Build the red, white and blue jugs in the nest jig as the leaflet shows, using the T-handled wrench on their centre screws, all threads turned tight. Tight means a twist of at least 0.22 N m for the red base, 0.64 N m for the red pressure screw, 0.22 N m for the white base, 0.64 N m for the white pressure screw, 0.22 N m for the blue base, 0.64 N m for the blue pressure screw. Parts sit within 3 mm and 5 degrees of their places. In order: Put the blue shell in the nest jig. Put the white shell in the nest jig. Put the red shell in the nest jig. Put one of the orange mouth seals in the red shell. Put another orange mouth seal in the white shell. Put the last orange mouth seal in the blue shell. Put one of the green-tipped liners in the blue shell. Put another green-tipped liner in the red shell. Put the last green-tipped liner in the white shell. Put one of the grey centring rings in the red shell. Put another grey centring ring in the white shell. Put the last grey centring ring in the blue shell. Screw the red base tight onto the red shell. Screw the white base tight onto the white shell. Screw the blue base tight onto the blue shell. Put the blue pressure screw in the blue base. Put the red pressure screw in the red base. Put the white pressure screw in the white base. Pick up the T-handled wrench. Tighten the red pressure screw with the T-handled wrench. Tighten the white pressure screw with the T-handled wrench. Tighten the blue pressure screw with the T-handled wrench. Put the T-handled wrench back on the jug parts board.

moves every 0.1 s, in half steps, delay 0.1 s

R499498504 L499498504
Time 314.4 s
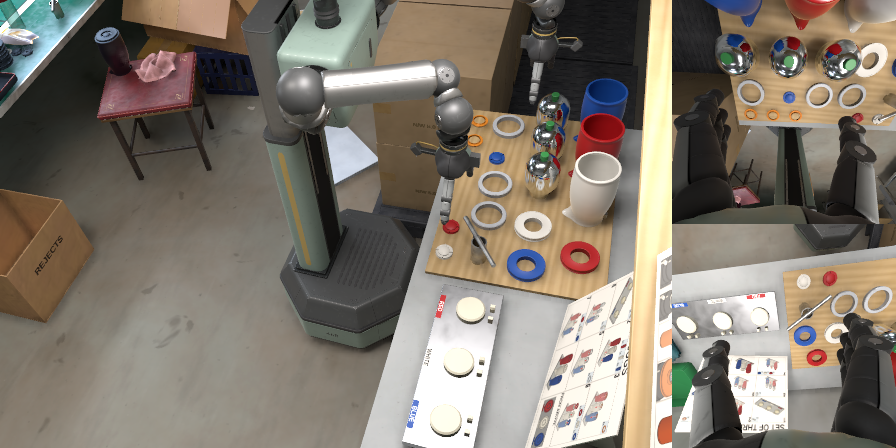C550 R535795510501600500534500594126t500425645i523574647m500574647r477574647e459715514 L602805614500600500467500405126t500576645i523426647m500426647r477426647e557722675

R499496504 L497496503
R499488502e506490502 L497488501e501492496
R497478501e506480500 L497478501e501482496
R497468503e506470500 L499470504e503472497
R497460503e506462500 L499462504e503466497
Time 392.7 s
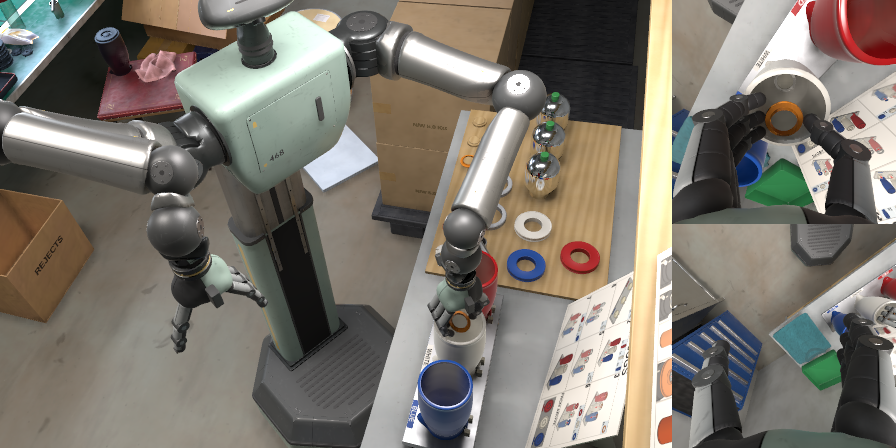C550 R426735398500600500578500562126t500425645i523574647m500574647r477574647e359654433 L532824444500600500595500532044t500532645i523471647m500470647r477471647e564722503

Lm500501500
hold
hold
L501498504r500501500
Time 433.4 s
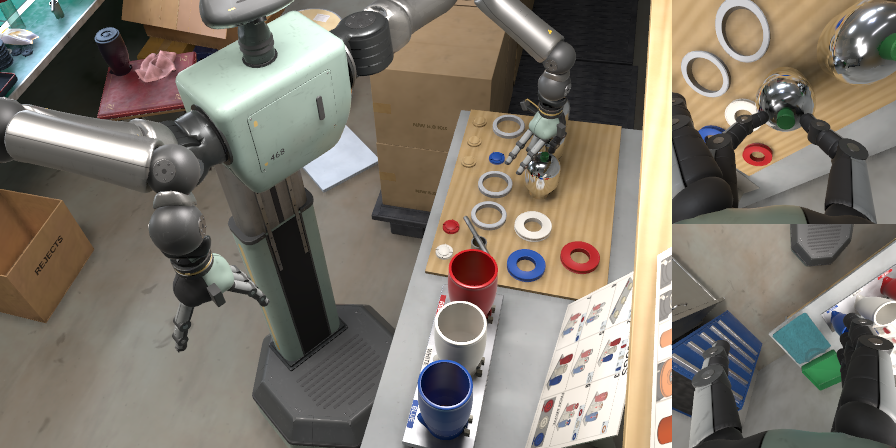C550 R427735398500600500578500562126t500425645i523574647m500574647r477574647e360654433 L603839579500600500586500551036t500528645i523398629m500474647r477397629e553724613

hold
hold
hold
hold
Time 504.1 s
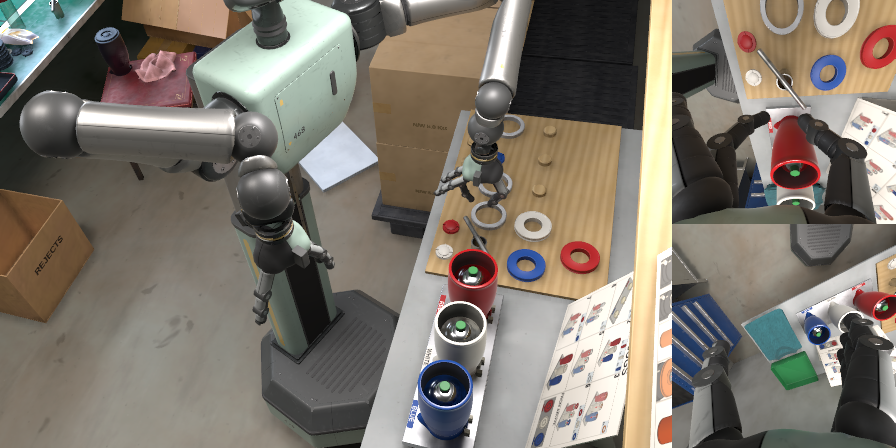C550 R457735412500600500564500577126t500425645i523574647m500574647r477574647e384654433 L556821530500600500593500463032t500525644i523398630m500476646r477398629e575714591

L533552607500470500500e467536616
L534550610500470500500e457538616
L536548612501470498500
L534546612501470498500
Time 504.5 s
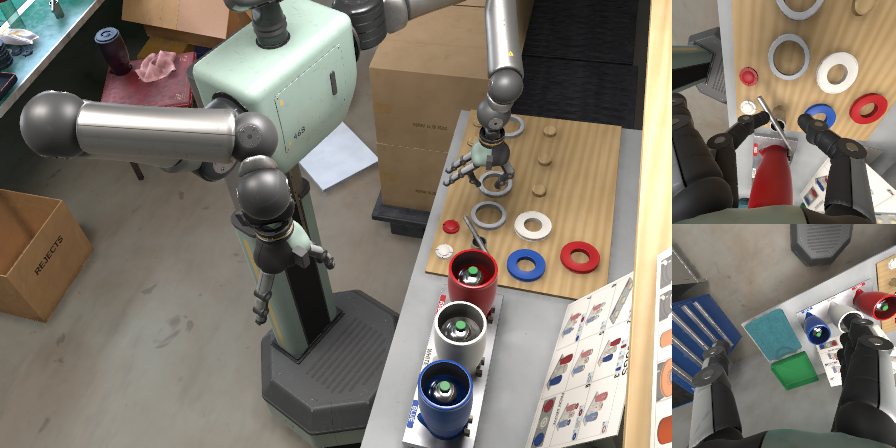C550 R457735412500600500564500577126t500425645i523574647m500574647r477574647e384654433 L564832553500600500599500485032t500525644i523398630m500476646r477397629e566721616

L534544612500470500500
L535540614500468500500
L533536613501470498500
L533536615501470498500
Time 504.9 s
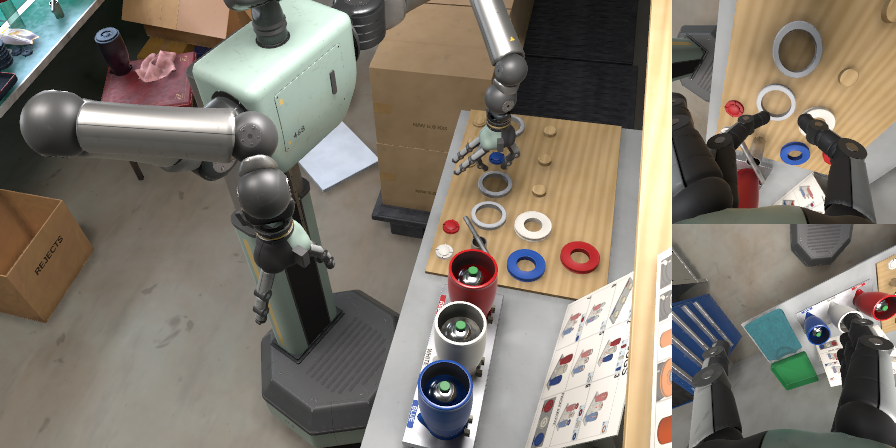C550 R457735412500600500564500577126t500425645i523574647m500574647r477574647e384654433 L572842578500600500600500508032t500525644i523398630m500476646r477397629e554723633

L533534613500472500500
L533532615500474500500
L533530615501474498500
L533530615501474498500
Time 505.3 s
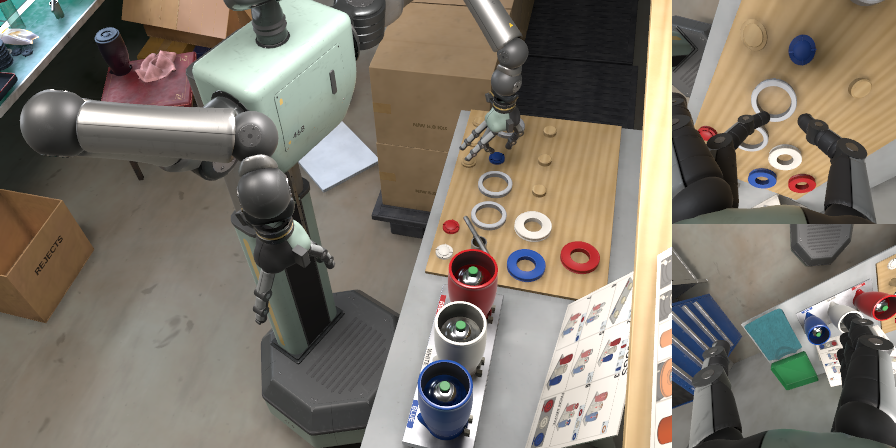C550 R457735412500600500564500577126t500425645i523574647m500574647r477574647e384654433 L580849603500600500596500528032t500525644i523398630m500476646r477397629e546722641

L533530615500478500500
L533530615500480500500
L531528613501480498500
L530526604501484498500
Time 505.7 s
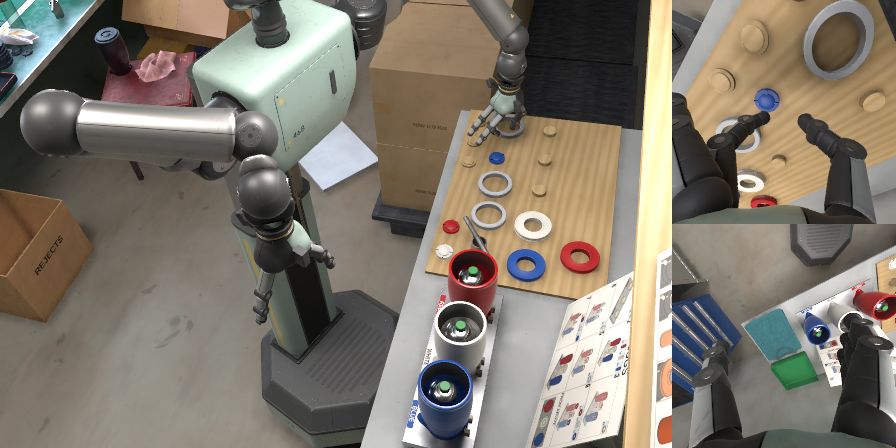C550 R457735412500600500564500577126t500425645i523574647m500574647r477574647e384654433 L587856629500600500590500544032t500525644i523398630m500476646r477397629e545723642

L525524594500488500500
L520518576500492500500
L513514557501494498500
L509510538501496498500
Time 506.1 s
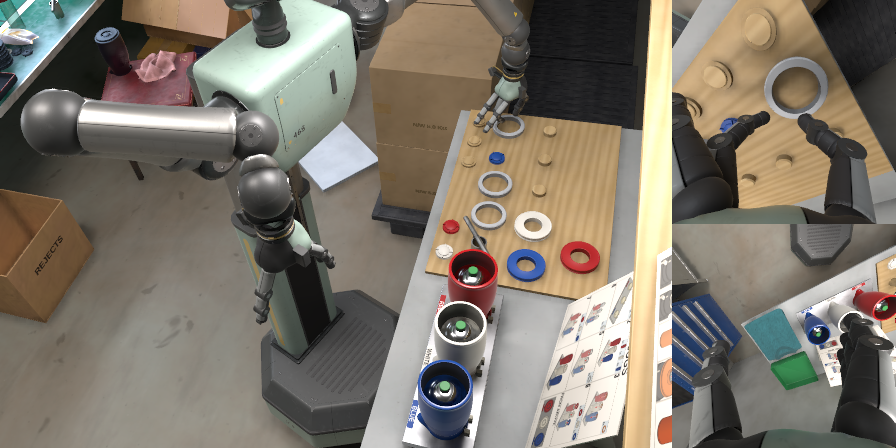C550 R457735412500600500564500577126t500425645i523574647m500574647r477574647e384654433 L593861646499600500587501550032t500525644i523398630m500476646r477397629e549726638

L503508522e502514492
L499504508
hold
hold
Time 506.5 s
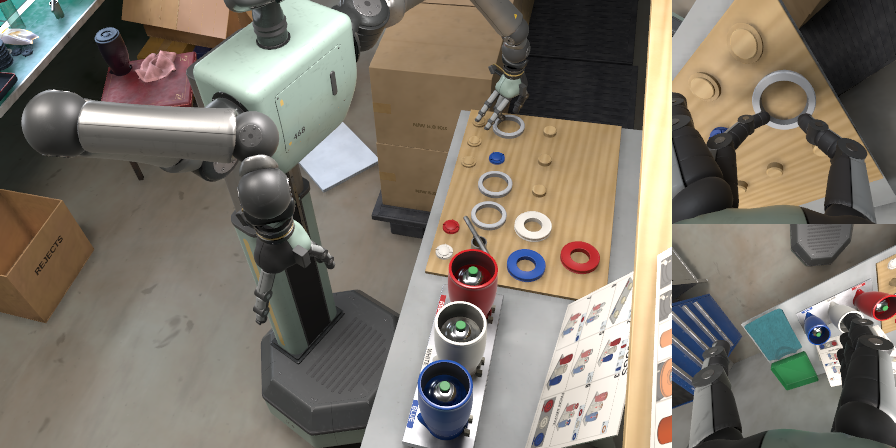C550 R457735412500600500564500577126t500425645i523574647m500574647r477574647e384655433 L593862649500600500586500550032t500525644i523398630m500476646r477397629e550727637

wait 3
L496498499
L495496496
hold
hold
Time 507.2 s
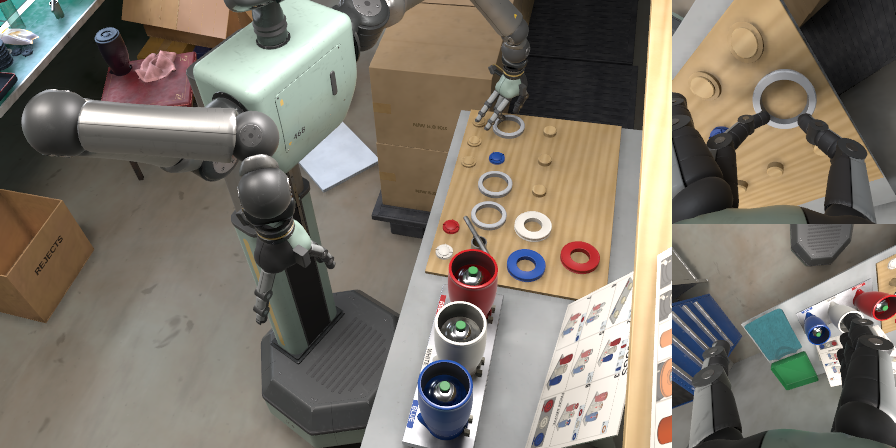C550 R457735412500600500564500577126t500425645i523574647m500574647r477574647e384655433 L593862648500600500586500550032t500525644i523398630m500476646r477397629e549727637

L497498501500498500500
hold
Lt500502501m500498501r500501501
Lt500513504i500506505m500487503r500507505
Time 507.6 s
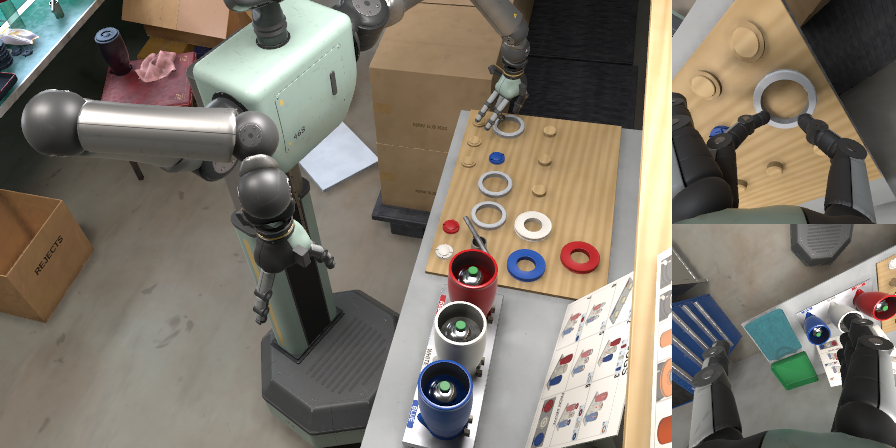C550 R457735412500600500564500577126t500425645i523574647m500574647r477574647e384655433 L593862648500600500586500551032t500526644i523398630m500476646r477398629e549727637

Lt500531505i500516512m500472504r500517512
Lt500543501i500524515m500458500r500524515
Lt500539497i500523512m500466498r500522512
Lt500526495m500477496r500514507
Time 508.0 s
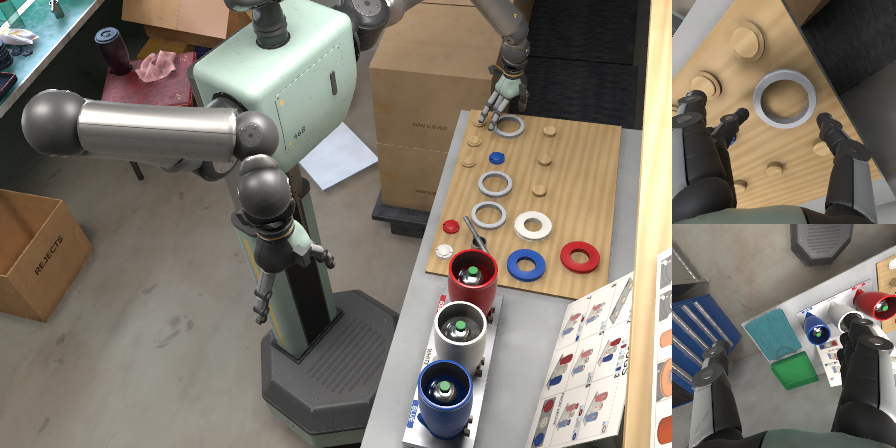C550 R457735412500600500564500577126t500425645i523574647m500574647r477574647e384655433 L593862648500600500586500551107t500562649i523420644m500437649r477419644e549727637

Lt500514496m500489497
Li500502501
Lt500503499
L498502499t500498500i500505501m500503500r500504501
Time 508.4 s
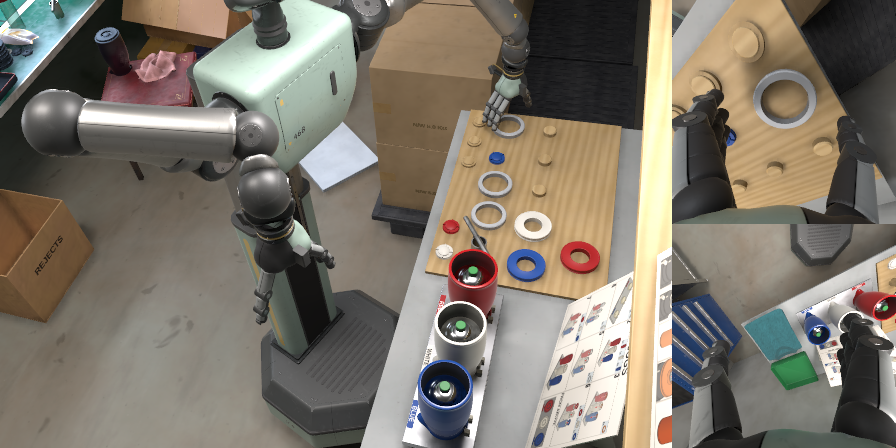C550 R457735412500600500564500577126t500425645i523574647m500574647r477574647e384655433 L593862648500600500586500551126t500575645i523426646m500427647r477426646e549727637

L496510499t500494500i500506500m500505500r500506500
L496522501t500492500
L497536501t500496500i500504500m500504500r500504500
L497540501t500498499i500504500m500504500r500504500
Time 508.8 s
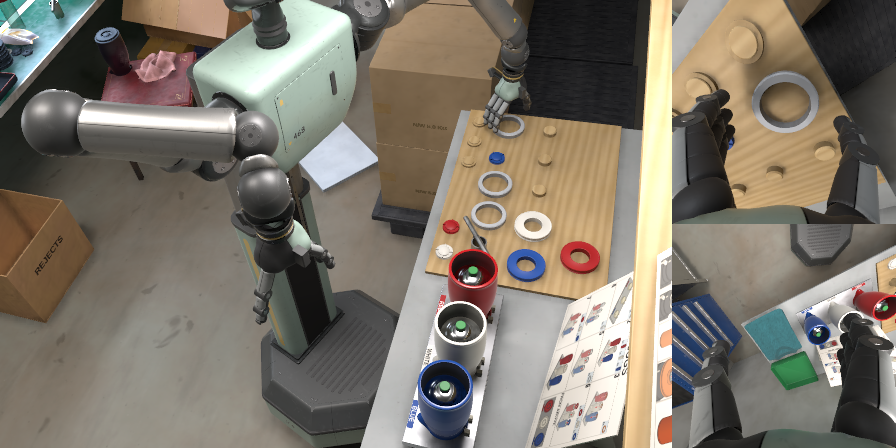C550 R457735412500600500564500577126t500425645i523574647m500574647r477574647e384655433 L593867648500600500586500551118t500568646i523433647m500432647r477432647e552731634

L496534499t500498499r500504500
L498524499
L498514499t500495502i500503501m500502501r500502501
L497506501t500501500i500501500m500500499r500500499
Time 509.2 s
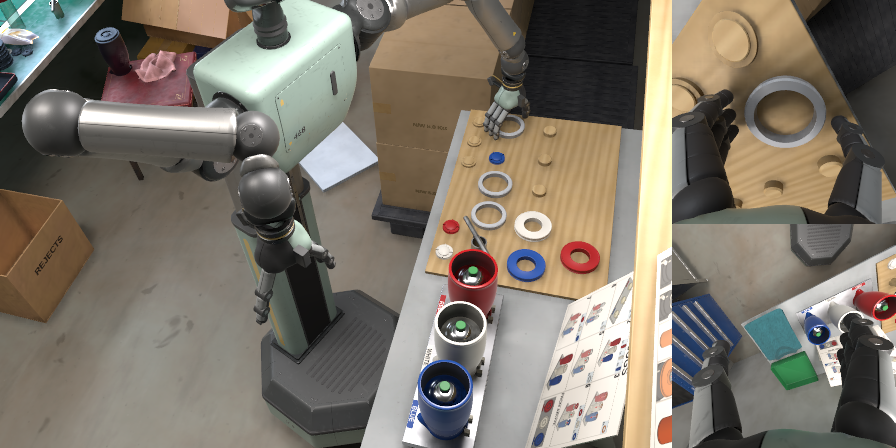C550 R457735412500600500564500577126t500425645i523574647m500574647r477574647e384655433 L593873648500600500586500551113t500566645i523436647m500436647r477436647e554736630

Lt500498501i500501500m500501500r500501500
Lt500491502i500504501m500504501r500505501
Lt500500499i500499500m500499500r500499500
hold
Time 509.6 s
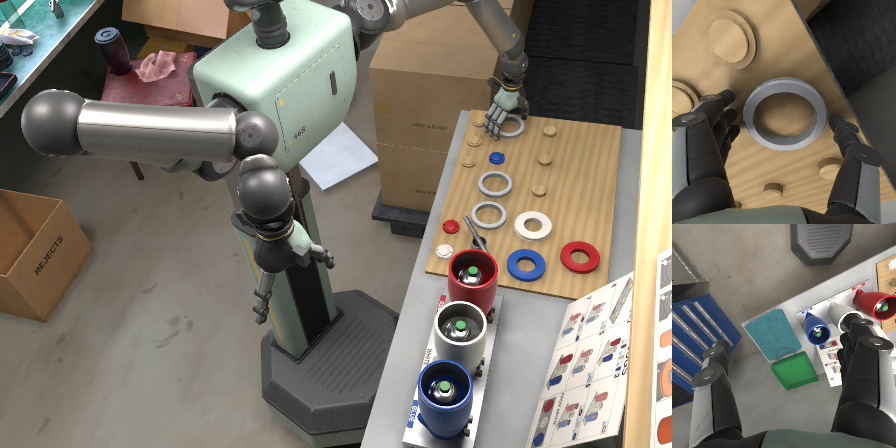C550 R457735412500600500564500577126t500425645i523574647m500574647r477574647e384655433 L593874648500600500586500551106t500562647i523439647m500438648r477439647e554737630

Lm500498499
hold
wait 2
L496498501t500495500i500502500m500503500r500503500
L496500501t500492500i500505500m500506500r500506500
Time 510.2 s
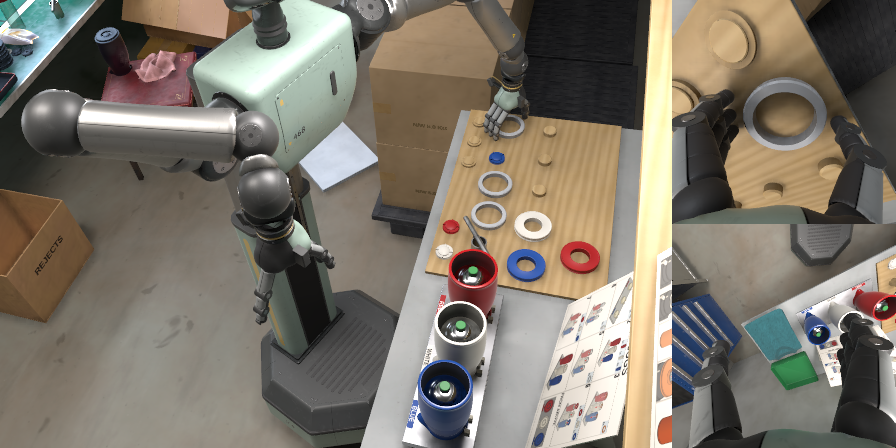C550 R457735412500600500564500577126t500425645i523574647m500574647r477574647e384655433 L593874648500600500586500551110t500565645i523437647m500437647r477437647e554736630

Lt500489500i500508500m500509500r500509500
Lt500490500i500510500m500511500r500510500
Li500511500m500511500r500511500
Lt500502501i500511500m500499500r500511500
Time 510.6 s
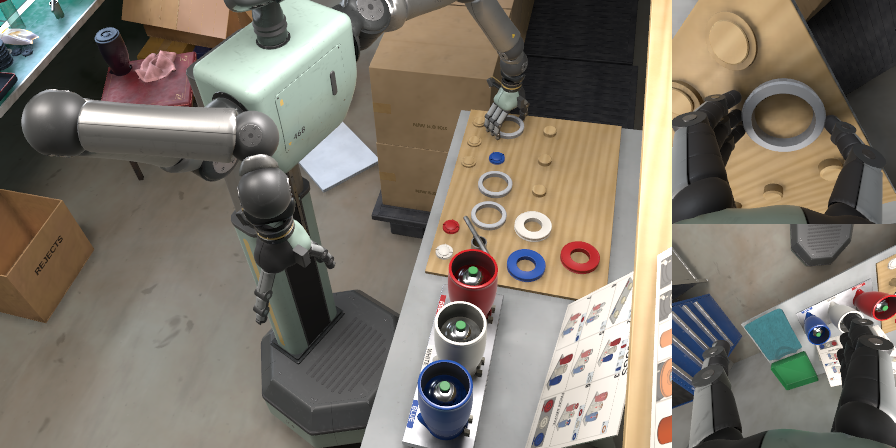C550 R457735412500600500564500577126t500425645i523574647m500574647r477574647e384655433 L593874649500600500586500551093t500556645i523448647m500445646r477448647e554737630

Lt500503501i500499500m500502501r500499500
Lt500496501i500498500m500504501r500499500
L498498499t500487501i500500501m500507500r500501500
Lt500484500i500507500m500511500r500508500
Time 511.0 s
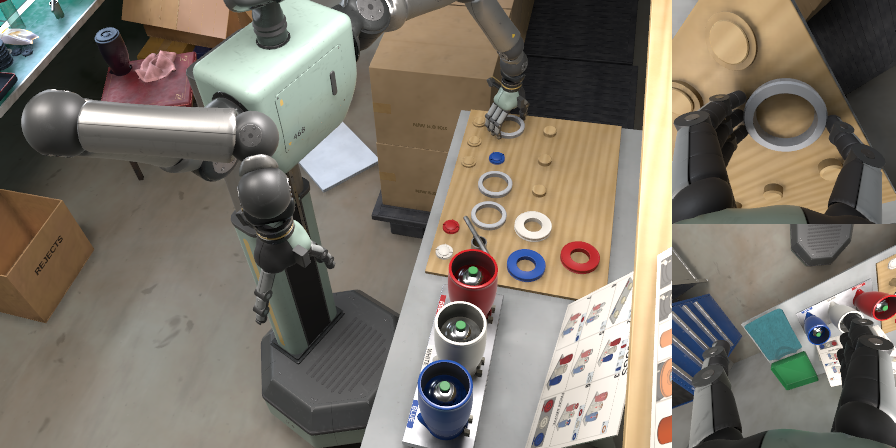C550 R457735412500600500564500577126t500425645i523574647m500574647r477574647e384655433 L593874649500600500586500551093t500557646i523450647m500446647r477449647e554737630

Lm500512500r500509500
Lt500487500i500506499m500514500r500510500
Lm500514500
Lt500486500i500504500r500508500
Li500503500m500512500
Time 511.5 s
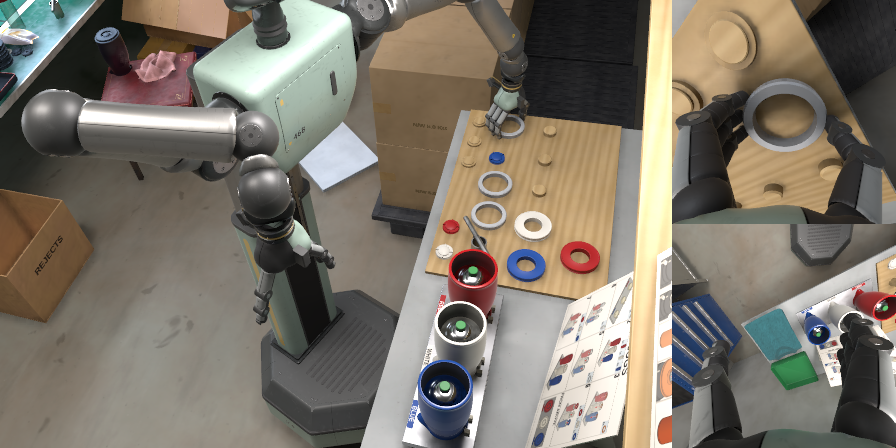C550 R457735412500600500564500577126t500425645i523574647m500574647r477574647e384655433 L593874648500600500586500551091t500556645i523453647m500447646r477451647e554737630

hold
hold
L498488499
L496476492
L491468474
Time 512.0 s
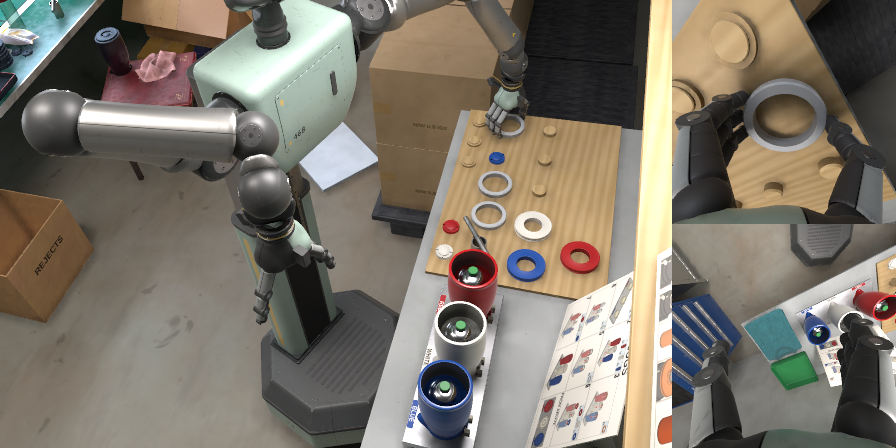C550 R457735412500600500564500577126t500425645i523574647m500574647r477574647e384655433 L593872648500600500586500551091t500556645i523453647m500447646r477451647e554734631

L486462451
L478454426
L472448405
L469446394
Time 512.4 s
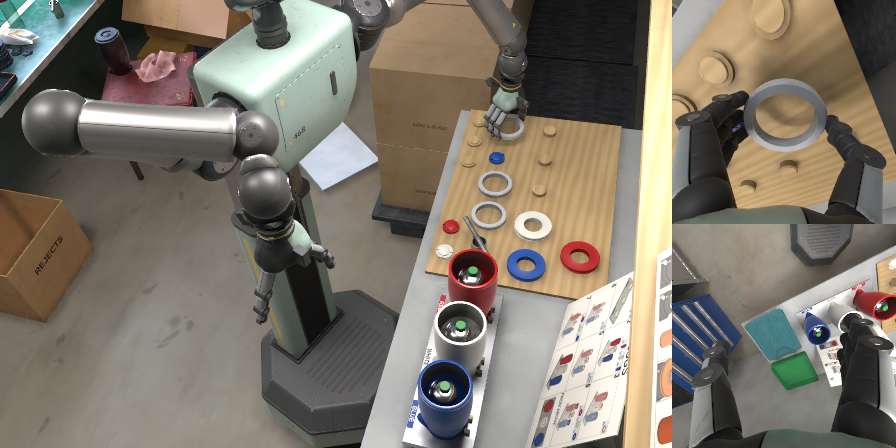C550 R457735412500600500564500577126t500425645i523574647m500574647r477574647e384655433 L589863633500600500586500551091t500556645i523453647m500447646r477451647e549726638

L468446391
L468448389
L468450391
L469450392
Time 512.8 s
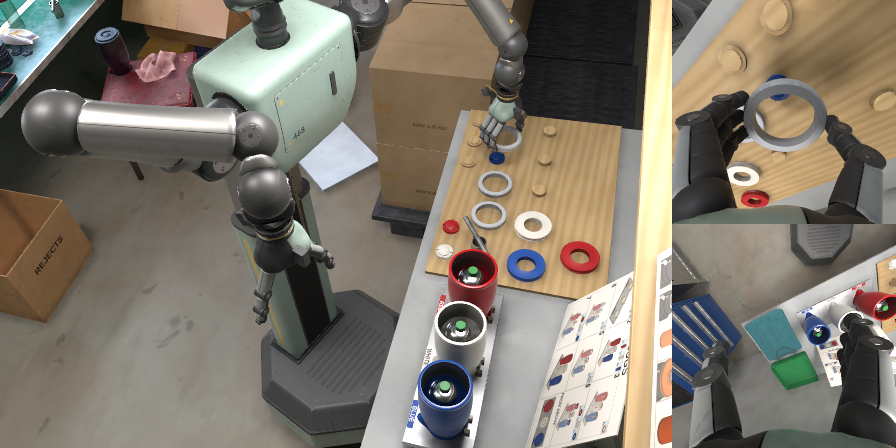C550 R457735412500600500564500577126t500425645i523574647m500574647r477574647e384654433 L582852609500600500586500551091t500556645i523453647m500447646r477451647e546722641

L468450391
L466448388
L467448393
L467448393
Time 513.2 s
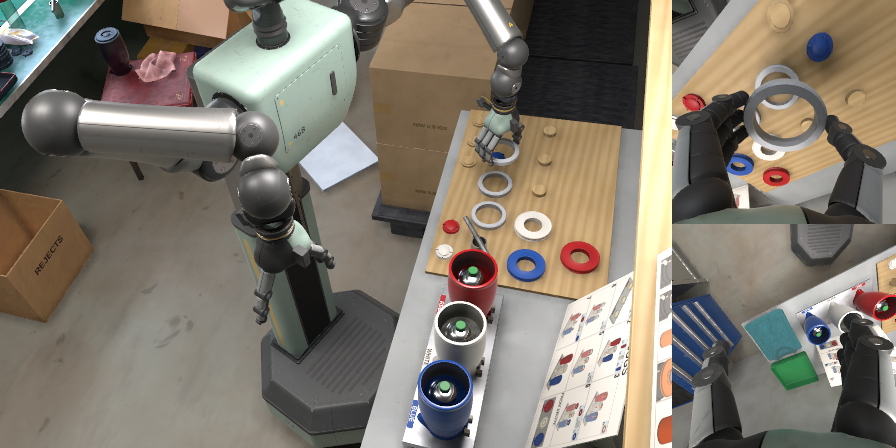C550 R457735412500600500564500577126t500425645i523574647m500574647r477574647e384654433 L575841586500600500586500551091t500556645i523453647m500447646r477451647e549723638

L468446391
L468446391
L469444394
L468442395
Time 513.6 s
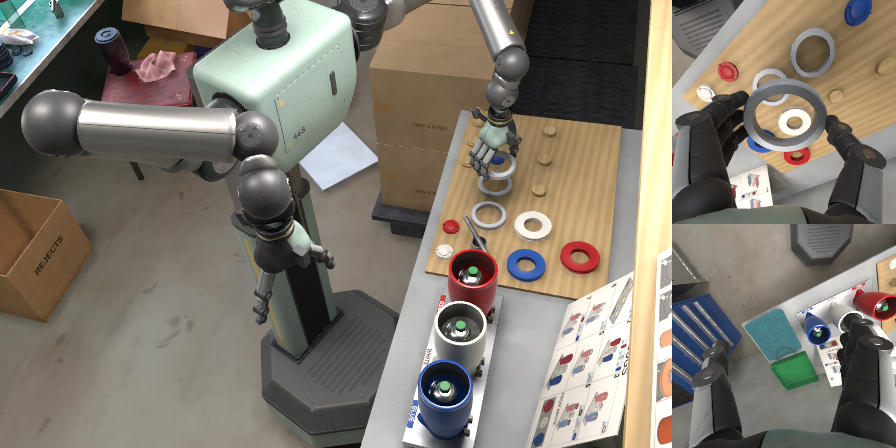C550 R457735412500600500564500577126t500425645i523574647m500574647r477574647e384654433 L568829562500600500586500551091t500556645i523453647m500447646r477451647e559725627

L466442397
L464448394e556498402
L463454392e557478386
L464466388e553460366
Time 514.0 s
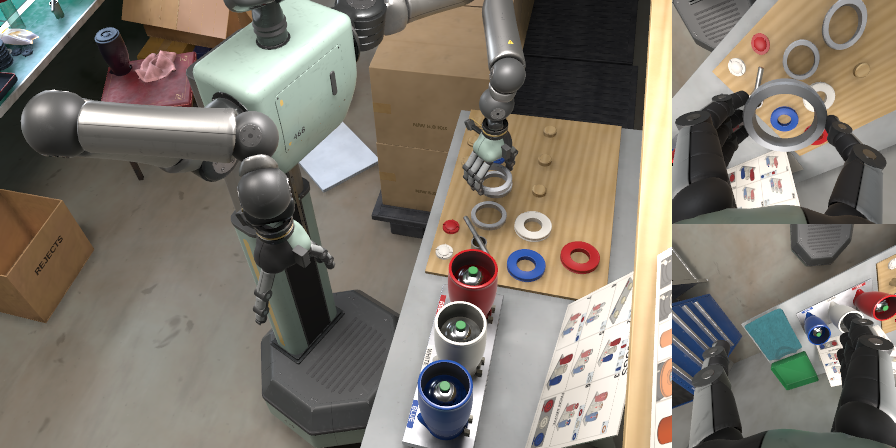C550 R457735412500600500564500577126t500425645i523574647m500574647r477574647e384654433 L561818539500600499586500551091t500556645i523453647m500447646r477451647e570724607

Re503498499 L464480383e545446353
L463492385e528454354
Re503502499 L463498385500502500500e513480359
L464504383e504502369
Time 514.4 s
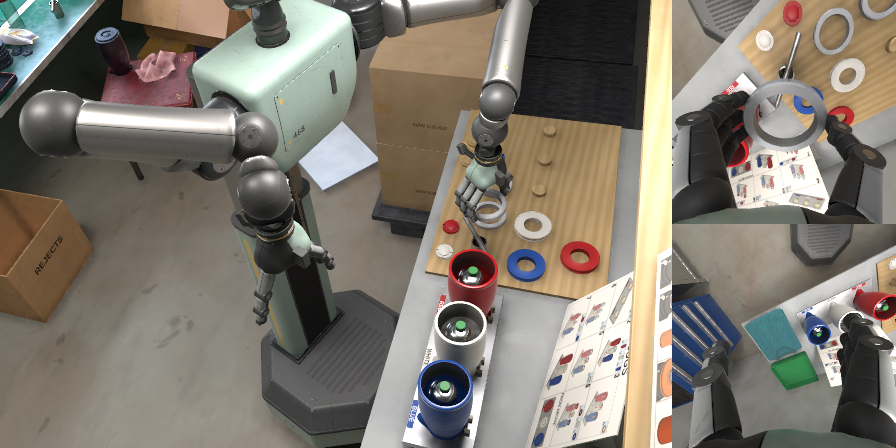C550 R457735411500600500564500577126t500425645i523574647m500574647r477574647e384654432 L553816513500600500586500551091t500556645i523453647m500447646r477451647e577716576

L464510388e493512376
L468508395
L472512409
L477512428
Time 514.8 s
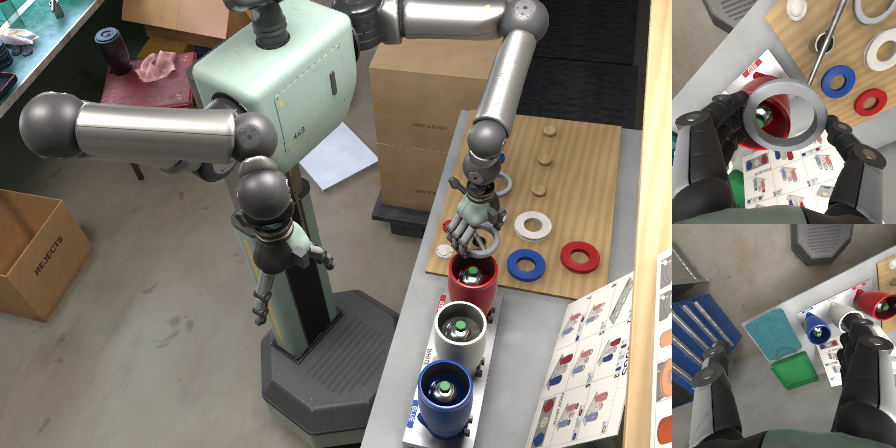C550 R456735411500600500564500577126t500425645i523574647m500574647r477574647e384654433 L546818490500600500586500551091t500556645i523453647m500447646r477451647e573718551

L482510446
L488510467
L493510483
hold
